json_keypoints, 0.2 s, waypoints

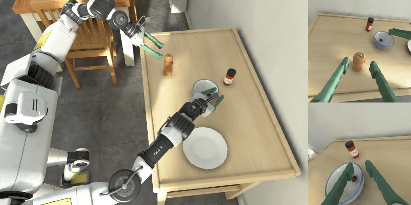R 940 177 940, 71 58 -40, 55 -81 -21, 34. L 697 416 1015, 73 -13 -67, -18 -98 0, 59. Camera 592 -379 1796, 5 54 -84, 99 -10 -1
{"right": {"points": [854.5, 107.7, 987.7, 925.1, 199.0, 945.5, 954.5, 155.5, 934.4]}, "left": {"points": [609.2, 431.5, 1095.3, 689.8, 377.0, 1014.9, 703.7, 454.5, 1014.7]}}

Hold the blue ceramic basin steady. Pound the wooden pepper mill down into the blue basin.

{"right": {"points": [853.6, 108.8, 974.7, 924.2, 200.1, 932.5, 953.5, 156.6, 921.4]}, "left": {"points": [628.6, 428.5, 1072.9, 707.7, 363.3, 992.9, 725.3, 462.0, 992.7]}}
